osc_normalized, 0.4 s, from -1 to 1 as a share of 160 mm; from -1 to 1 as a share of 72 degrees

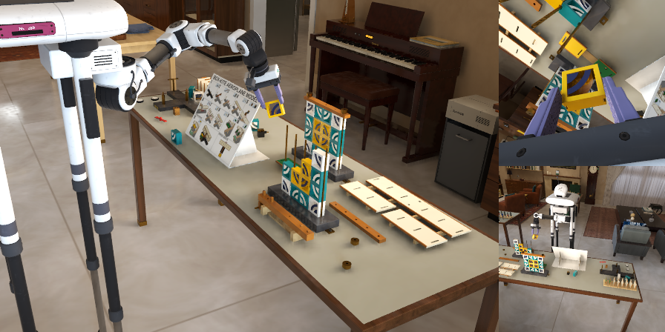R 707 -185 339, 41 -1 -91, -72 62 -32, 53. Base. Camera -180 -1591 883, 45 79 -43, 87 -49 2

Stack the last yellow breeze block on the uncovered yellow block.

[0.043, -0.438, -0.006, 0.166, -0.005, -0.345, 0.21, 0.000, 0.000, 0.000]
